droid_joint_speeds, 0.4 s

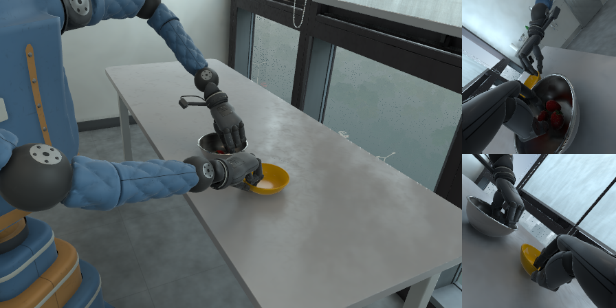R joints 67 -13 -97 49 -148 4 -145, 525 281 34, 22 47 -86, 35 78 52, 0, tips 17 37 123, 24 52 125, 6 51 125, -13 42 56. L joints 22 89 -55 108 134 -8 -80, 430 431 28, 27 2 -96, -69 70 -18, 10, tips 17 -29 123, 25 -66 125, 6 -44 69, -13 -41 61. Torso joints 316. Camera 714 -477 538, -26 84 -48, 95 32 5

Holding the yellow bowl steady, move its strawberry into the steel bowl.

[0.00, 0.00, 0.00, 0.00, 0.00, 0.00, 0.00, 1.00, 0.000, 0.000, 0.000, 0.000, 0.000, 0.000, 0.000, 0.000, 0.000, 0.000, 0.000, 0.000, 0.02, 0.14, 0.05, 0.12, -0.13, -0.03, 0.23, 0.84, -0.001, 0.011, 0.001, 0.000, -0.008, 0.000, 0.000, 0.000, 0.008, 0.000, 0.003, 0.008, 0.000]
